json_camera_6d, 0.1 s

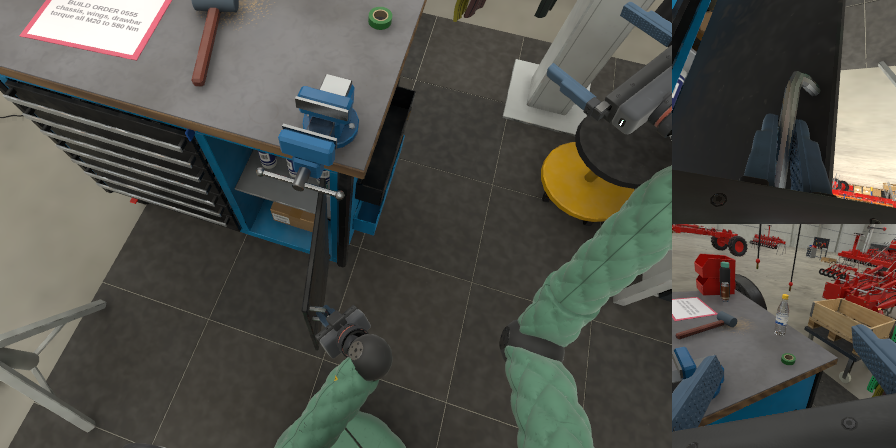R 347 -242 573, -54 -74 40, 77 -63 -13, 110. L -27 214 1021, -46 -24 86, -78 58 -25, 12. Camera 1771, 0 -40 -92
{"right": {"position": [0.347, -0.242, 0.573], "rotation": [-0.346, -0.240, -0.907, 0.768, -0.628, -0.127], "gripper": 0.110}, "left": {"position": [-0.027, 0.214, 1.021], "rotation": [0.437, 0.780, 0.448, -0.776, 0.578, -0.251], "gripper": 0.012}}

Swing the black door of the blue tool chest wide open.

{"right": {"position": [0.347, -0.243, 0.573], "rotation": [-0.347, -0.239, -0.907, 0.767, -0.628, -0.128], "gripper": 0.110}, "left": {"position": [-0.026, 0.215, 1.024], "rotation": [0.431, 0.784, 0.446, -0.782, 0.571, -0.250], "gripper": 0.026}}
